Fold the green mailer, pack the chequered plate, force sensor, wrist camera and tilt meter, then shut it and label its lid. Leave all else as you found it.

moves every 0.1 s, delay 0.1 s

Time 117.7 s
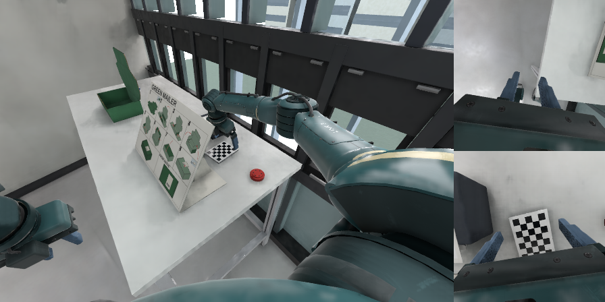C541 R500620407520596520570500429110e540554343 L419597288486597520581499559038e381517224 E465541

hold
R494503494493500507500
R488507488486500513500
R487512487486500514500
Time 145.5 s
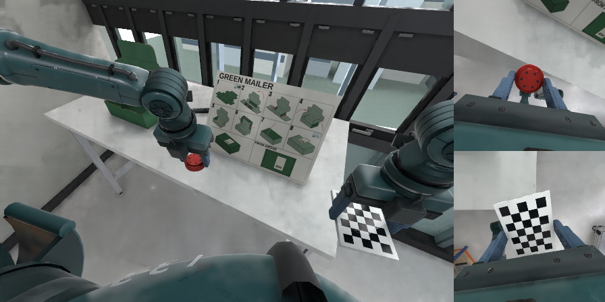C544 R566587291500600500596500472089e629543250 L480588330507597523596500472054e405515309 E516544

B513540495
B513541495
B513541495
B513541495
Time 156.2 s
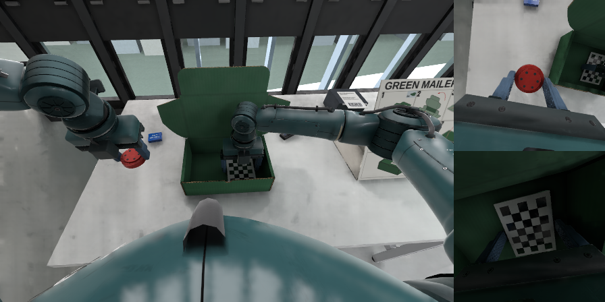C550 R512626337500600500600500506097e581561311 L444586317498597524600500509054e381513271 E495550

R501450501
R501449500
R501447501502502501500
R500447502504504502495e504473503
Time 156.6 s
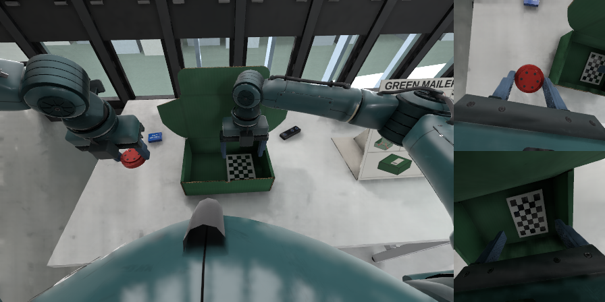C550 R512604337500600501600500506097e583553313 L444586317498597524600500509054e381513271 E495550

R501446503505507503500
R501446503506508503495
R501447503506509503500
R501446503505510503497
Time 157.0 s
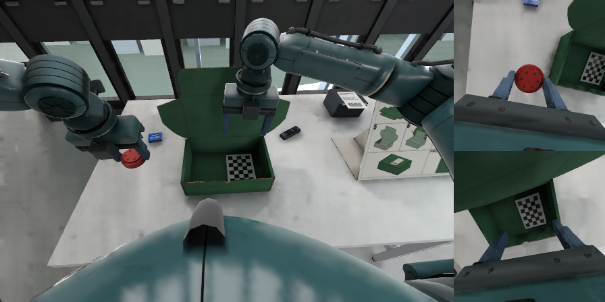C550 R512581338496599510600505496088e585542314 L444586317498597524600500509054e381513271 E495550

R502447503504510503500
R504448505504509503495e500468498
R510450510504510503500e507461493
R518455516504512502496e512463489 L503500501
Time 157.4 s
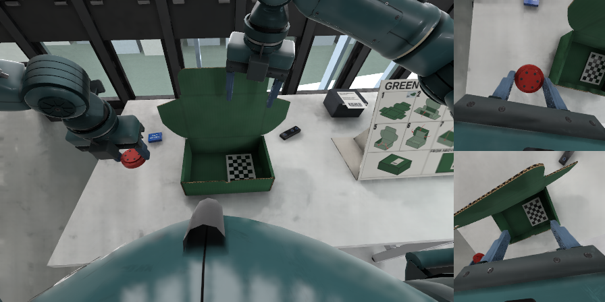C550 R514558340493598517598510482080e586531313 L444586317498597524600500509054e381513271 E495550

R528469524503512502500e514478489 L515504508
R537484531502511501497 L529509517500501500500
R542494535502510500500 L538512522
R543498535502509499497 L540513523
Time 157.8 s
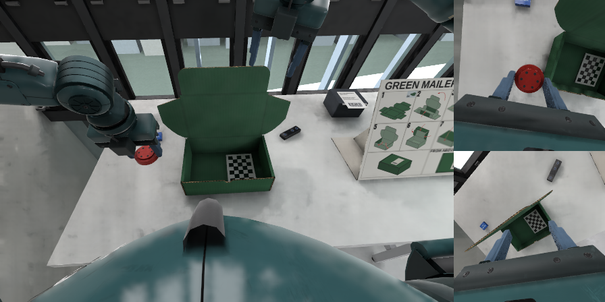C550 R527546351494597522593514466073e592520309 L453589321498597524600500509054e386512278 E495550

R542500534501509499500 L541512523501501499500e539502534
R542500534501510500496 L541513523e540504531
R542501534500510500500 L541513523500501500500e540507528
R543503534500510499496 L541512523500501500500e540510525
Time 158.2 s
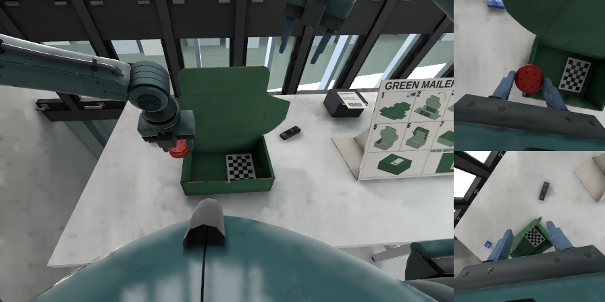C550 R545546366497597524587514453066e597522306 L470595331498597524600500508054e403513293 E495550

R540511532499510500500 L539511521e537510520
R536521528498511500500 L534510519501501499500e532509515
R525535520498511501500 L520506512
R514546511498511501500 L506502504
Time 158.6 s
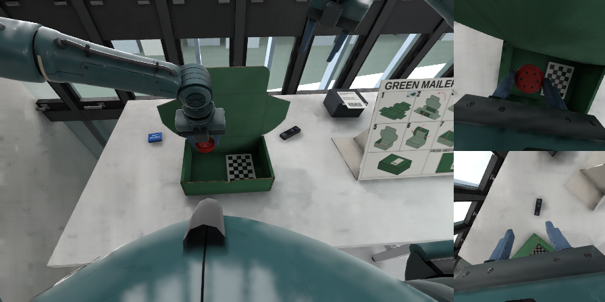C550 R561553379500598521579513440062e597524307 L485599340498597524600500506054e419518302 E495550

R507553504497511502500
R503553501496510502500e503521500
R501554500496509502500e500520502
R500554500496509501500e498519502
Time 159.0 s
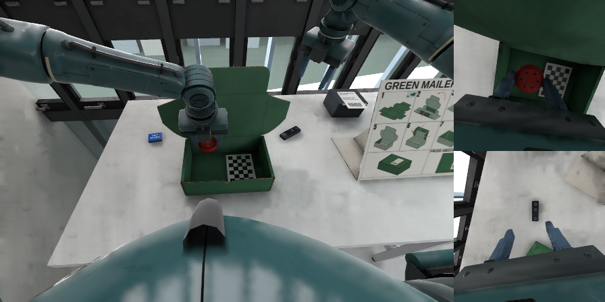C550 R564575381501599516569511428062e599533307 L485600340499597524600500506054e421518303 E495550

R500554499495509501500 L500499500
R501552499494509502500
R501553499492509502500
R500552499492508501500
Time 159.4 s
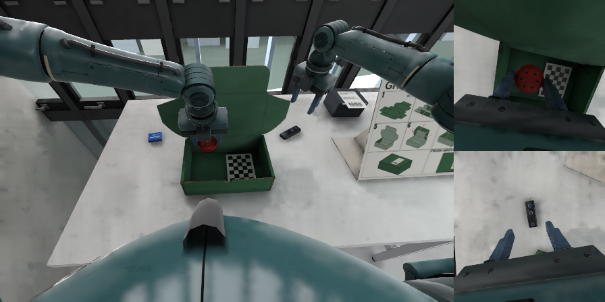C550 R565598380500600507558506419062e597541308 L485599340499597524600500506054e421518303 E495550

R500546499495505500500
R501537499498502500500 L500500500
R500521499
R500507500500500500500
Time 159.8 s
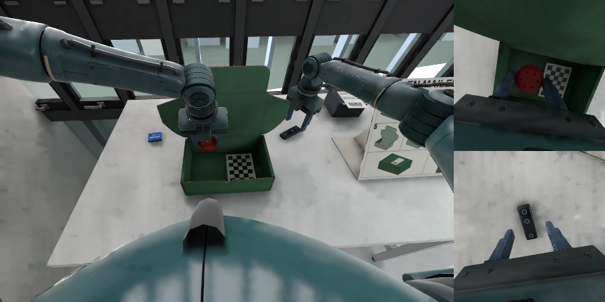C550 R565616380500600500552500415062e591551310 L485599340499597524600500506054e421518303 E495550

hold
hold
R500500500
hold
R498505500 L500506501
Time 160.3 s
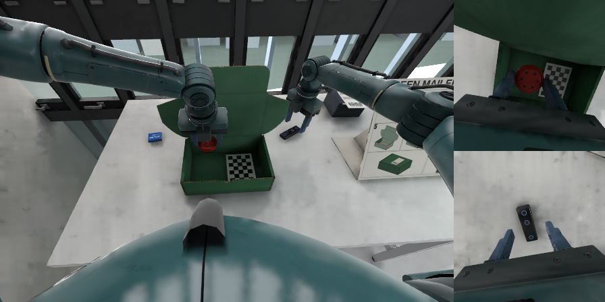C550 R565617380500600500552500415062e590551310 L485599340499597524600500506054e421518303 E495550

R495514499500499500500 L501519501
R495521499500498500500 L501529501
R498522500 L501532501
R499517500500499500486 L500531501e507517505
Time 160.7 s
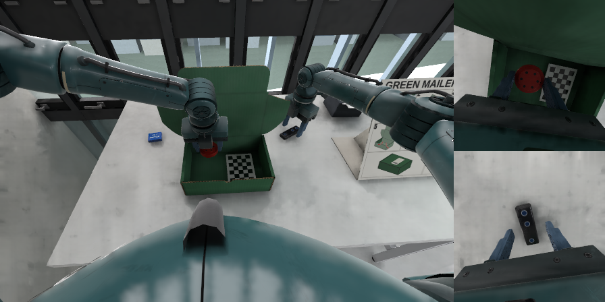C550 R564623380500600500554500416062e589554310 L486608341499597524600500506054e422522304 E495550

L500531500e506516504
R500502500500500500473 L500528500e505514503
L500523500
R500500500500500500477 L501517500
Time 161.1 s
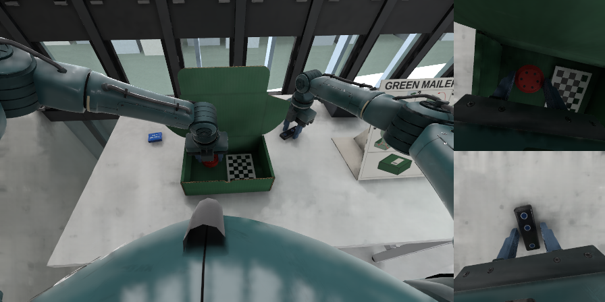C550 R563627380500600500554500416038e587556311 L486621341499597524600500506054e425530306 E495550

L500514500
L500510499500500500508
L500505500
L500501500500500500514
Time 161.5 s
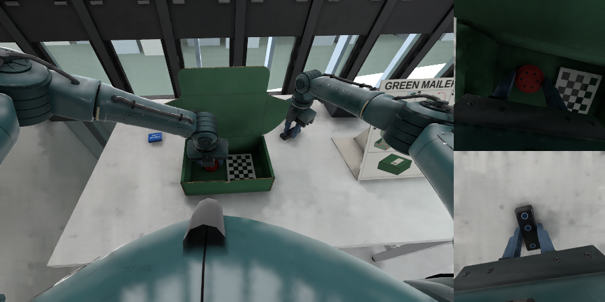C550 R563627380500600500554500416029e587556311 L486627341499597524600500506055e426534307 E495550

L500501500500500500507
hold
hold
hold
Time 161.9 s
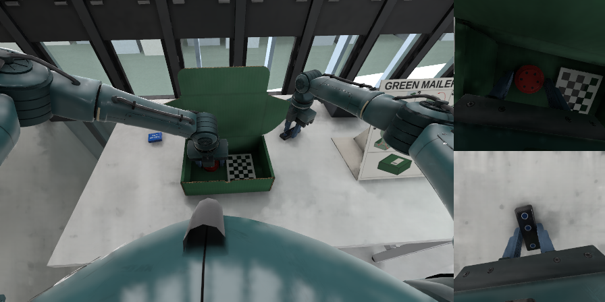C550 R563627380500600500554500416029e587556311 L486627341498597525600500506062e426534307 E495550

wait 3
R503485504500506500500 L500480500
R507471509500513500500 L500460500
R512469516500522500500 L499448499e491468494
R515477517500528500500e487486508 L498449496499500500503e490467492
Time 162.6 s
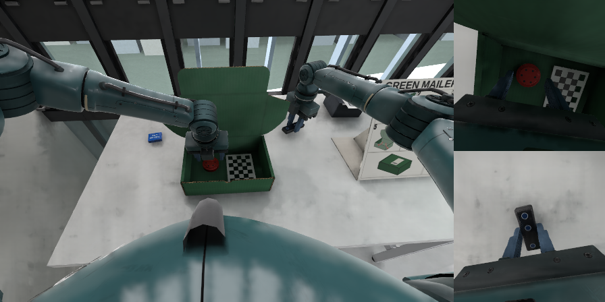C550 R565619383500600500543500410029e587554311 L486616341499597525600500506062e424530306 E495550

R517475504500526499500e508484498 L490458485
R518468486501520499500 L480471472499499500500
R516466469501511500500 L473486460499498500500
R513467460500504500500 L468496456499498501505
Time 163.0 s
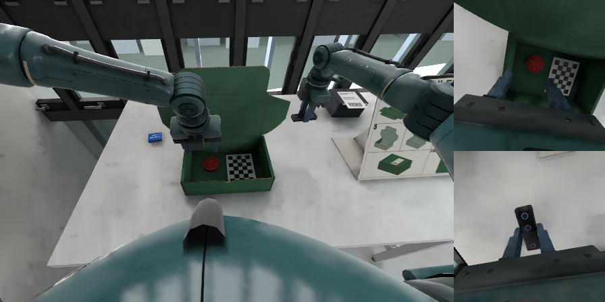C550 R572607381500600501510501400029e591548311 L480600333499597524600499507065e416518301 E495550

R511469457499501500500 L461501460498498501500e465494479
R509469457 L456501469498497500504e461495474
R506469456499498500500 L451501487498497500500
R500472456499494500500 L449501506498497500500
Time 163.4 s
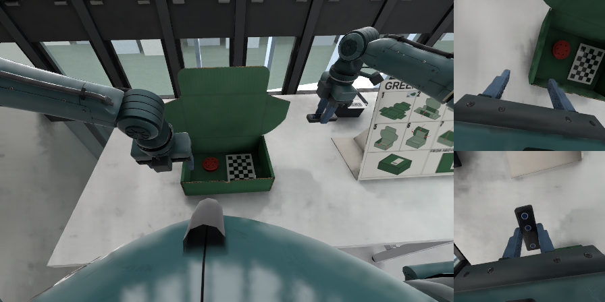C550 R577594363500600501508501400029e610543298 L464599317498598522599500511074e400514292 E495550

R486481458499485500500 L448501519498498500500
R471489461499476501500e508494491 L450501526498498500505
R461495464499471500500 L450500529498498500500e480505478
R457499467499469500500 L451500530498498500503e486503483
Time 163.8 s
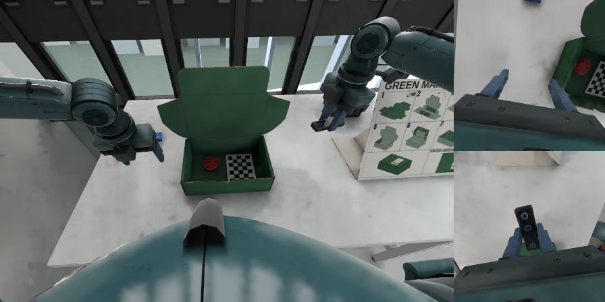C550 R569586346500600501532501405029e618539290 L442600325498598519599499514079e385518279 E495550

R456501468499468501500 L454500531499498500500
R455501469499467501500 L458503534499497500500
R454502473499467500500 L471506541499497500500
R453505478499467500500 L486509548499498500500
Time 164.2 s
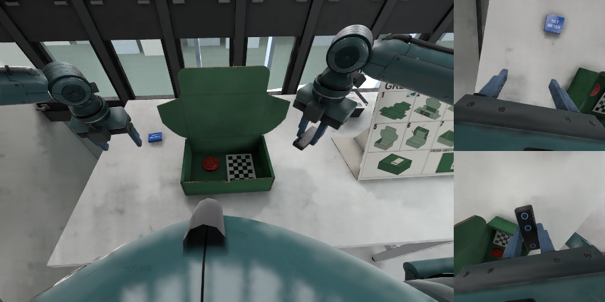C550 R550586333500600501572500430029e615539293 L423600339498599517598499517082e381520274 E495550

R453510491499468501500 L504512551499498501500e531507538
R452514504500470501500 L518514550499498500500e539509542
R452517513500471501500 L525516548499498500500
R453518517500473500500 L524518545499498500500
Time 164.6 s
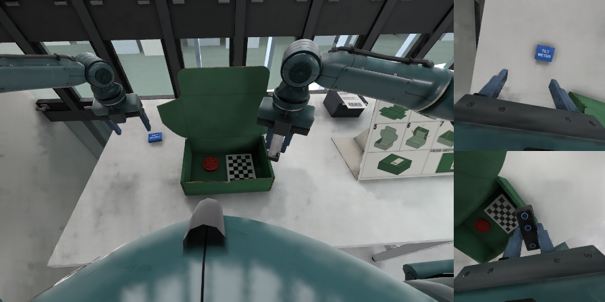C550 R530591330500600500595500470029e602542305 L425606361497599514598500520082e392524288 E495550

R457517517500475500500 L518525531
R463514515501478501500 L511531515
R477509510501486501500 L505522505
L502508502
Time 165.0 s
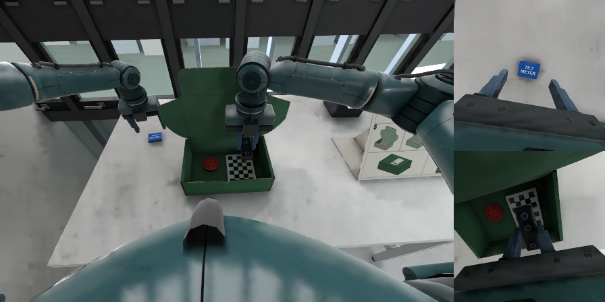C550 R513598337500600500600500505029e585546314 L431617371497599513598500522082e406534299 E495550

hold
hold
R500515499e499503500 L499511500
R499530498 L497521500
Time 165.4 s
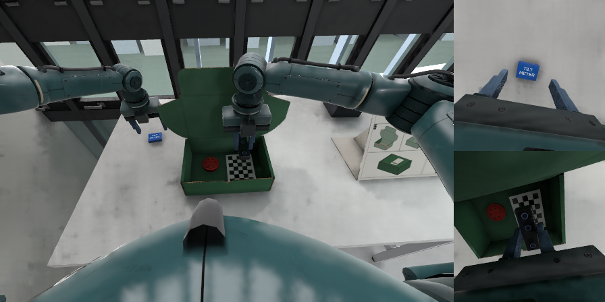C550 R512599337500600500600500506029e583546314 L431618372497599514598500522082e407535299 E495550

R500537498 L498526500
R500536499 L499521500500499500486
R500533499 L500512500e504506502
R500527500 L500504501500500500475e503500501
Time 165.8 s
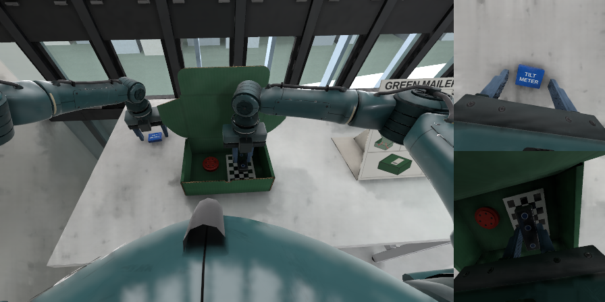C550 R512614337500600500600500506029e583552313 L430627372497599513597500522074e408541300 E495550

R500521500
R500516500
R500509500
hold
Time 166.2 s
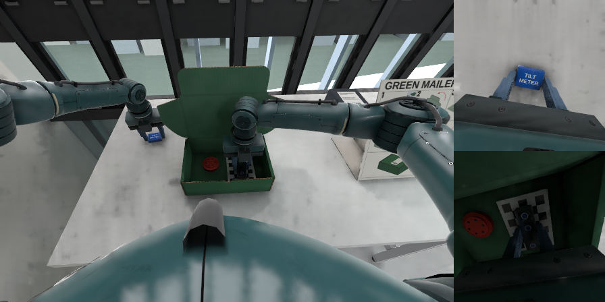C550 R512623337500600500600500506029e582557313 L430628372497599513598500522053e409541300 E495550

hold
L500500499500500500487
hold
L500500500
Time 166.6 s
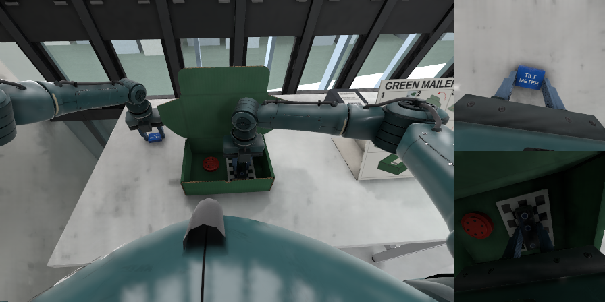C550 R512623337500600500600500506029e582557312 L430628372497599513598500522049e409541300 E495550

hold
R500500500500500500515
R500500500500500500508
hold
hold
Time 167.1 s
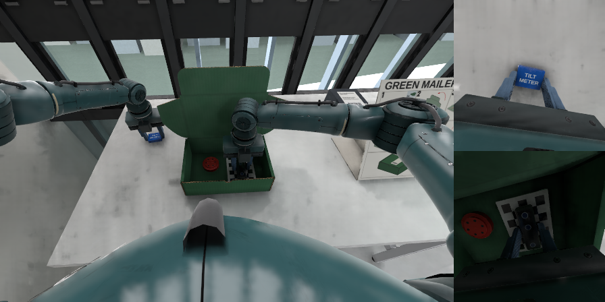C550 R512623337500600500600500506038e582557312 L430628372497599513598500522049e409541300 E495550

hold
hold
R500481500 L500483500
R500461500 L500466499
R501448501e504474504 L498455497
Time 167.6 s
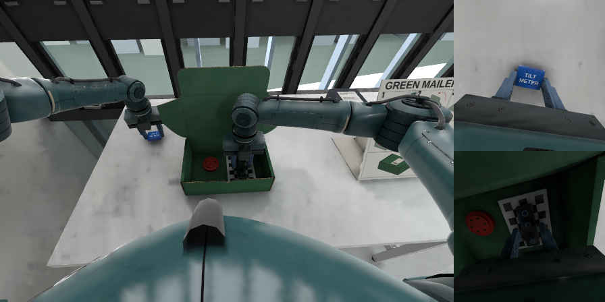C550 R512618337500600500600500506037e582556312 L430623372497599514598500522049e408540300 E495550

R503447501501498500500e506472503 L495456491500501500500
R511450502506490501500e515473498 L486459481e475470482
R520456503511481502500 L479464470500502500500
R526461505514476503500 L476467465
